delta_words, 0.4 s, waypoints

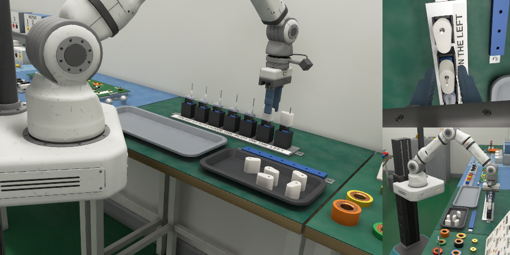R 256 300 1057, 0 100 -1, -64 -1 -77, 31. Base. Camera 1212, 2 33 94, 100 -7 0

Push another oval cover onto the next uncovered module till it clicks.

R right 2 up 62 near 23 tipaway 0 B500500500
